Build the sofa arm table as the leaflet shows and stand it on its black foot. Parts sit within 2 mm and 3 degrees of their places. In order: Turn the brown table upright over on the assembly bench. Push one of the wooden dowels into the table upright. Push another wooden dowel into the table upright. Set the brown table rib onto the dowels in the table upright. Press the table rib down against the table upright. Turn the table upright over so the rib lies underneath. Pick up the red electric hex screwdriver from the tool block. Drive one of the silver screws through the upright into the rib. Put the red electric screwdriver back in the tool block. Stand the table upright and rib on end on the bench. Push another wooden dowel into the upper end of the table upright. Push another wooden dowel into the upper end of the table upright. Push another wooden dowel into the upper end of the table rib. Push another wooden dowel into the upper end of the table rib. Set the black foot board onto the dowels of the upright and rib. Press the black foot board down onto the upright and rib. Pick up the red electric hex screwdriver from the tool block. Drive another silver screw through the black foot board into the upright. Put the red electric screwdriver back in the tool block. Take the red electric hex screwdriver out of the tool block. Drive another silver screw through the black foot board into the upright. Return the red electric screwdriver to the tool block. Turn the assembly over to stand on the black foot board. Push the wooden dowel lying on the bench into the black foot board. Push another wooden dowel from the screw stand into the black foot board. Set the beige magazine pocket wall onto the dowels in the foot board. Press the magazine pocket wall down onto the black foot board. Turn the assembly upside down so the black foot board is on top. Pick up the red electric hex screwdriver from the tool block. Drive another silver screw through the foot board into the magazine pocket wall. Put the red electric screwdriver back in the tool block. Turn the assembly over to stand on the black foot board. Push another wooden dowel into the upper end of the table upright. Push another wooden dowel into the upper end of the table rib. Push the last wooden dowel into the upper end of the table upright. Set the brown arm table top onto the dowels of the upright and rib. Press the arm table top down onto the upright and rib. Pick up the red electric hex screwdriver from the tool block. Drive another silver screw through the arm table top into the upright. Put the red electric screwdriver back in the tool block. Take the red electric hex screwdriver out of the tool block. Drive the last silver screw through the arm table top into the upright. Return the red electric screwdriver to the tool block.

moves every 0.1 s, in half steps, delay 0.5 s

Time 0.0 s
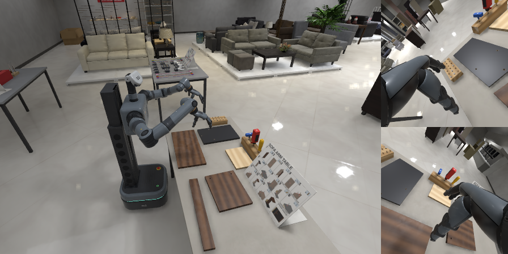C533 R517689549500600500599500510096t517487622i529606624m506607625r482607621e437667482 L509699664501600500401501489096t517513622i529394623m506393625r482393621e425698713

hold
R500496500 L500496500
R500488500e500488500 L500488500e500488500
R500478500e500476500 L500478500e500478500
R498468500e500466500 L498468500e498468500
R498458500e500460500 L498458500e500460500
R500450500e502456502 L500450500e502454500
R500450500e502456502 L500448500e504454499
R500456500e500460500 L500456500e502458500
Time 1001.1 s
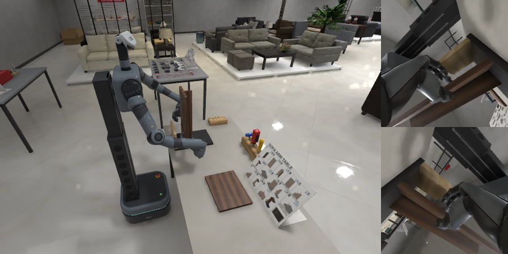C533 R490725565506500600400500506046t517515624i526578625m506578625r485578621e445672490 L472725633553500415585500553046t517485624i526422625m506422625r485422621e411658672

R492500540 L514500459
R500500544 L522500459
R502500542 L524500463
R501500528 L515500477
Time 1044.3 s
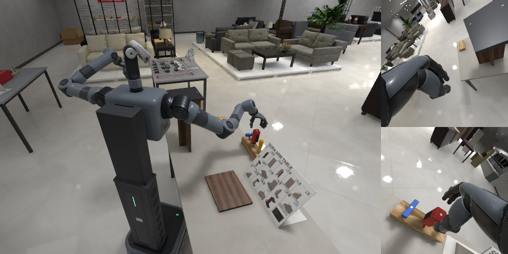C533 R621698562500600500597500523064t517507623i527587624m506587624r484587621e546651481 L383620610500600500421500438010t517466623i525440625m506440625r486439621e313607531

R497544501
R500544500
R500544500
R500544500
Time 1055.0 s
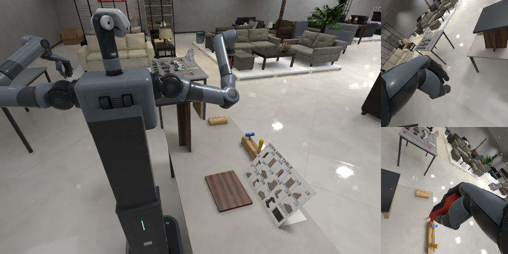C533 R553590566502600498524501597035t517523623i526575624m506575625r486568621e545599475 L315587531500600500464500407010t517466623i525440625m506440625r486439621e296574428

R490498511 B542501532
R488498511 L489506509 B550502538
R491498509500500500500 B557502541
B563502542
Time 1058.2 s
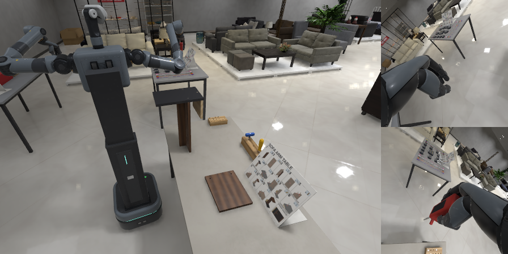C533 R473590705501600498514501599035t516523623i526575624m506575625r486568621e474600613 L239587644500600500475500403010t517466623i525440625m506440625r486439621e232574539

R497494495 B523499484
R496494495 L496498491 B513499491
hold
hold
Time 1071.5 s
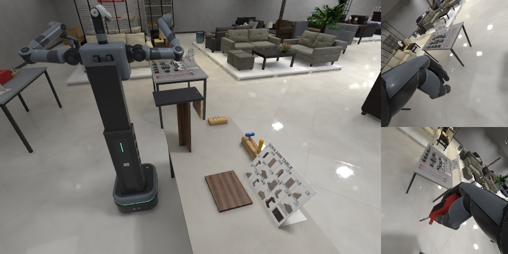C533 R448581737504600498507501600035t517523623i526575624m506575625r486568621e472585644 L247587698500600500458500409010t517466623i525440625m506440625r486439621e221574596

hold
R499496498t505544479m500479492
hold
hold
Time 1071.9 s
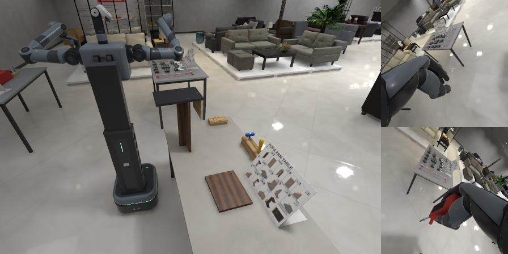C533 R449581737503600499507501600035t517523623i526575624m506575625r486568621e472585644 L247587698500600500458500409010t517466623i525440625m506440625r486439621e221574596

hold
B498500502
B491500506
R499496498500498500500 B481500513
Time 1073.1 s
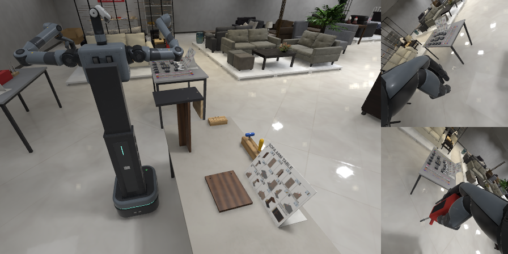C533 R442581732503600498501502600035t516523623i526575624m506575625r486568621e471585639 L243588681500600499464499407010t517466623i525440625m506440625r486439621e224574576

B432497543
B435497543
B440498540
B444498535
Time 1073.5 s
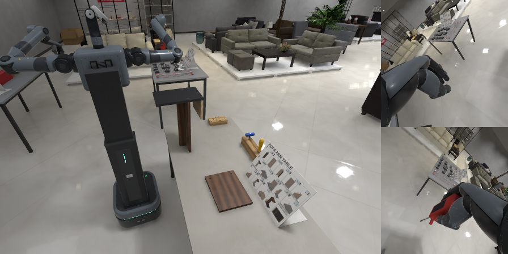C533 R429581713504600499487501599035t517523623i526575624m506575625r486568621e470585625 L239587636500600500477500403010t517466623i525440625m506440625r486439621e236574525

B449498532
B458499529
L499500504 B467499521
R499498504 L497502507 B475499515
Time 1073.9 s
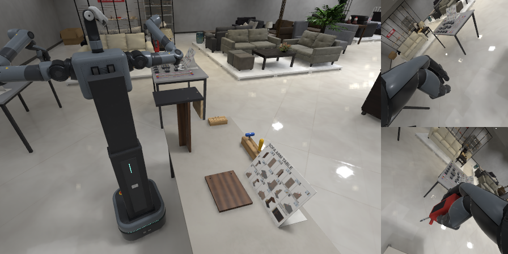C533 R420580696504600500475501597035t517523623i526575624m506575625r486568621e471585616 L241587596500600500489500401010t517466623i525440625m506440625r486439621e249575492

B485500510
B494500501
B493500494
B483500486
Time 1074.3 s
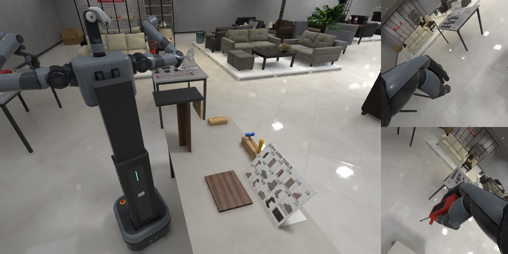C533 R415580679503600500465501594035t517523623i526575624m506575625r486568621e474585604 L247587560500600500499500400010t517466623i525440625m506440625r486439621e267575455

B471500477
R514490483 L513492485 B461501468
R520488475 L517490478 B453502460
R516490479502502501500 B445502454
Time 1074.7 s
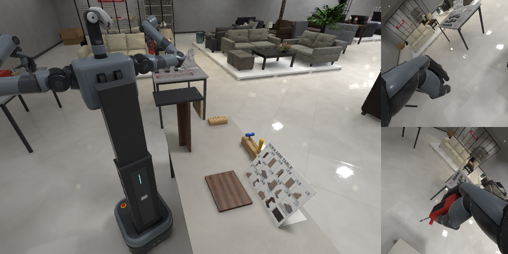C533 R415580675503600501463501593035t517523623i526575624m506575625r486568621e476585601 L249587553500600500501500400010t517466623i525440625m506440625r486439621e270574450

R508492489 B439503451
L497500501 B436503448
L493504503 B435503447
B436503449
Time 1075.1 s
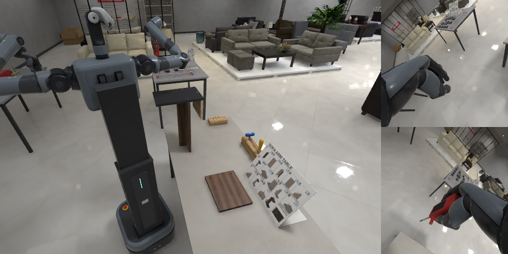C533 R429582667504600499468502595035t517523623i526575624m506575625r486568621e487585588 L257588555501600499496499400010t517466623i525440625m506440625r486439621e274574448

B437503450
B442503453
B448503459
B456502467
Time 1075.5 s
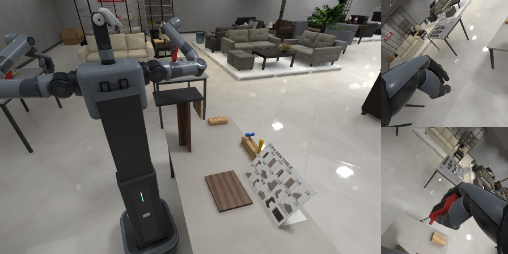C533 R469581634503600499484501599035t517523623i526575624m506575625r486568621e512585550 L282587549500600500481500402010t517466623i525440625m506440625r486439621e281574444

R491500508 B466501476
Rt508545479 L491506510 B476501484
R488500513 L489506509 B487501491
R493500511 B498501494
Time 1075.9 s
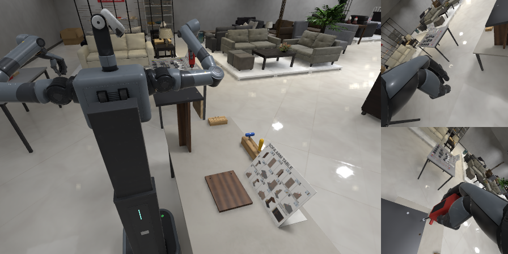C533 R502581597503600499499501600035t517523623i526575624m506575625r486568621e532585508 L305587542500600500466500406010t517466623i525440625m506440625r486439621e287574438

B508501488
B516500471
R502500507 L502502509 B523500453
R507502506 B529499441
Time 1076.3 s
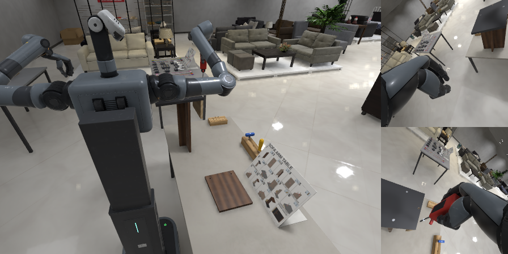C533 R518580573503600499507501600035t517523623i526575624m506575625r486568621e541585482 L317587535500600500458500409010t517466623i525440625m506440625r486439621e290574433

R508502501 L507500505 B534498432
R506500501 B536498426
B537498426
B538497427
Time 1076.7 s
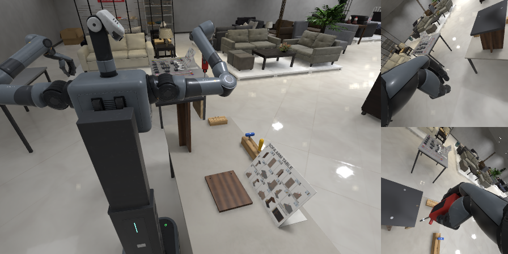C533 R522580572503600499511501599035t518523623i526575624m506575625r486568621e542585480 L319587541500600500455501411010t517466623i525440625m506440625r486439621e290574441

L500498498 B535498431
R500496496 B530498441
B524499453
R497494492 L494496491 B518499465
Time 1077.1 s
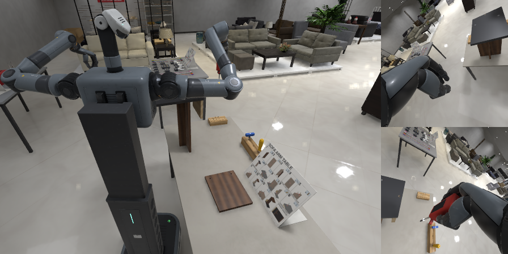C533 R550581564503600498532501595035t518523623i526575624m506575625r486568621e550585467 L346587578500600500437500423010t517466623i525440625m506440625r486439621e296574491

R492494493 B511499481
hold
R491492498 L490500494
hold
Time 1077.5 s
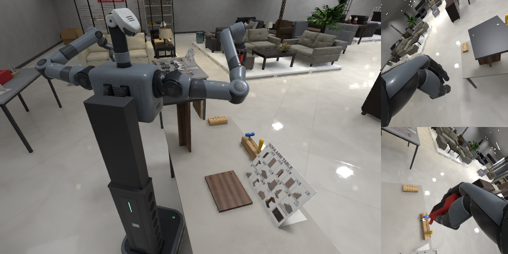C533 R571581553502600497548502588035t518523623i526575624m506575625r486568621e553585458 L372587602500600499424500435010t517466623i525440625m506440625r486439621e305574519

R496496499
hold
L502500501
hold
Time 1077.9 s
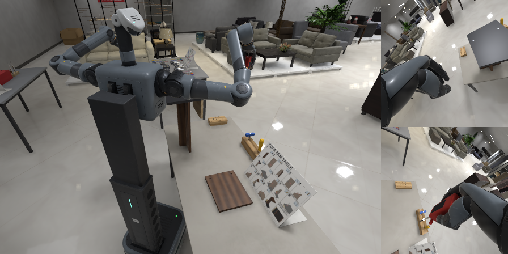C533 R579581547502600497555501584035t518523623i526575624m506575625r486568621e554585454 L384587610500600500420500441010t517466623i525440625m506440625r486439621e311574532

hold
hold
hold
E507500
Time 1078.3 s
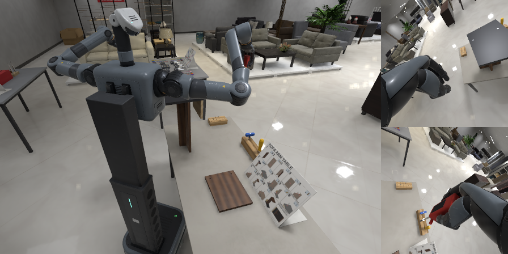C533 R577581547502600497554501584035t518523623i526575624m506575625r486568621e554585455 L382587609500600500420500440010t517466623i525440625m506440625r486439621e311574532

E528502
E560504
E593507
E618509
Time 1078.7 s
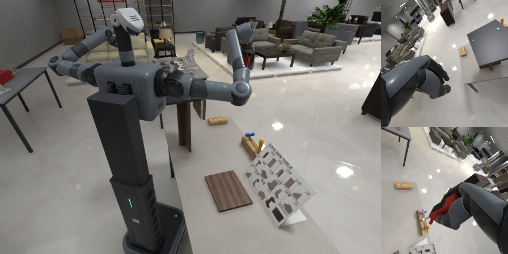C533 R578581547502600497554501584035t518523623i526575624m506575625r486568621e554585455 L382587609500600500420500440010t517466623i525440625m506440625r486439621e311574532

E630510
E627510
E608508
E577506
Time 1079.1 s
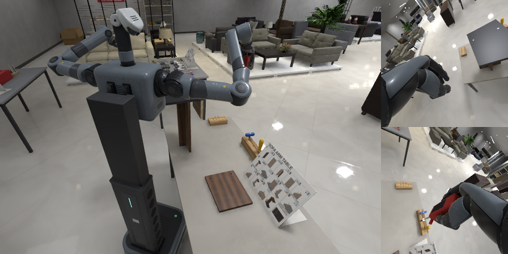C533 R578581547502600497554501584035t518523623i526575624m506575625r486568621e554585455 L382587609500600500420500440010t517466623i525440625m506440625r486439621e311574532

hold
hold
hold
hold
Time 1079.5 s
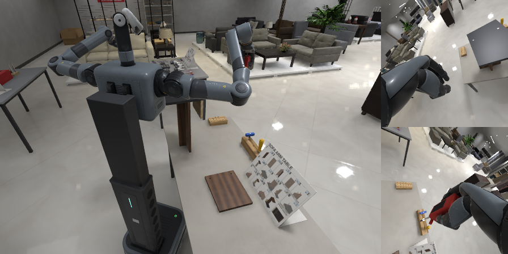C533 R578581547502600497554501584035t518523623i526575624m506575625r486568621e554585455 L382587609500600500420500440010t517466623i525440625m506440625r486439621e311574532

hold
hold
hold
R460496525500484500500t506545479m500479492 L540520504501512498500
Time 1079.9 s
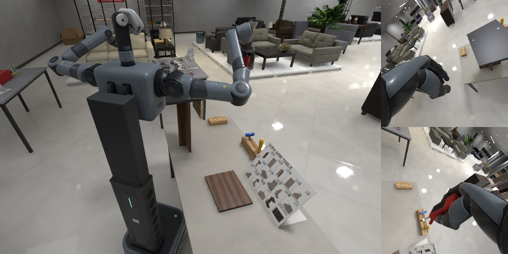C533 R578581547502600497554501584035t518523623i526575624m506575625r486568621e554585455 L382587609500600500420500440010t517466623i525440625m506440625r486439621e311574532

R422496551500470500500 L578538508501524496500
R411496562500464500500 L590544512501528496500
R410498564500464500500 L593548514501528496500
R408496563503464500500 L594548510501530496500
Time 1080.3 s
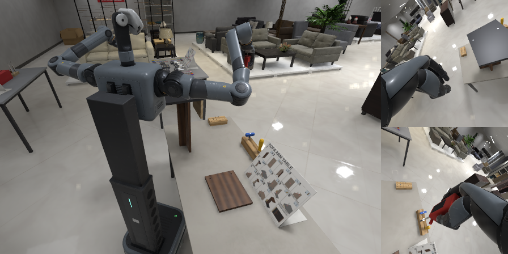C533 R578581547502600497554501584035t518523623i526575624m506575625r486568621e554585455 L382587609500600500420500440010t517466623i525440625m506440625r486439621e311574532

R408496560503462500500 L596546501502530494500
R407496557502462501500 L595546488502530494500
R408496555502464501500 L590546479502532494500
R407496557502464501500 L584548467502532494500
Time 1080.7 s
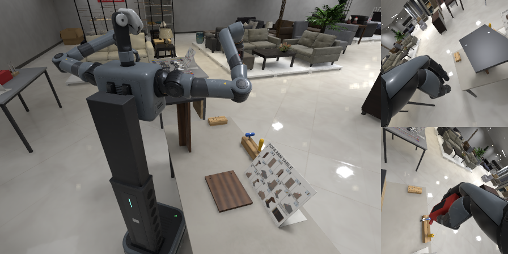C533 R560581559503600497532502595035t517523623i526575624m506575625r486568621e555581461 L401596611502600500410502457010t517466623i525440625m506440625r486440621e316575542

R408496560502464501500 L579548458502530494500
R408496560502464501500 L572548447502530494500
R408496560502464501500 L566548438501530496500
R407496557502464501500 L557546430501528496500
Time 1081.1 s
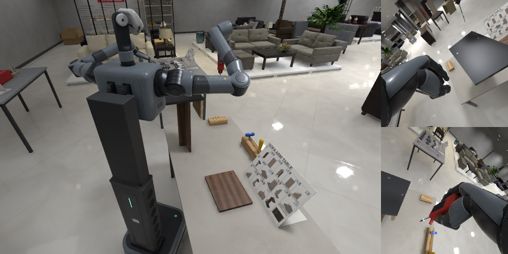C533 R540581572504600498505502600035t517523623i526575624m506575625r486568621e555580474 L421607610505600499402505479010t517466623i525440625m506440625r486440621e328587555

R413500553502466501500 L556542425501528496500
R438518538503476500500 L555542423499528494500
R467534520503486500500 L552542427499528494500
R488526506 L542548439501522496500
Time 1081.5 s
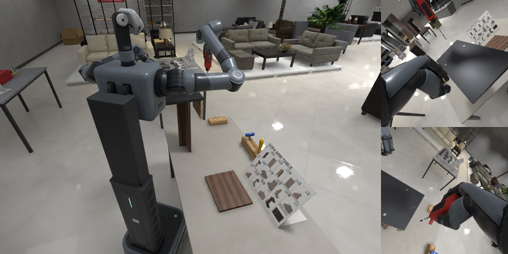C533 R523581583504600499481502598035t517523623i526575624m506575625r486568621e553582487 L436616601508600499400508499010t517466623i525440625m506440625r486440621e334594559

R500508497 L530546458501514498500
R501498496 L514528478501506498500
hold
hold
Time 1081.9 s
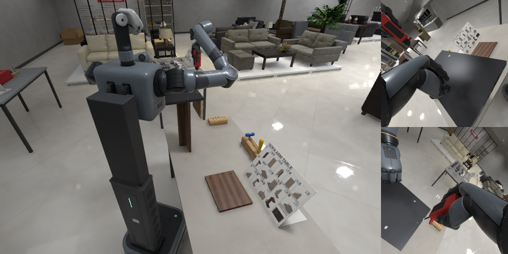C533 R507583593504600500460501592035t517523623i526575624m506575625r486568621e547583502 L448627586511599497403511521010t517466623i525440625m506440625r486440621e340601561

L494500501
hold
hold
R502496497
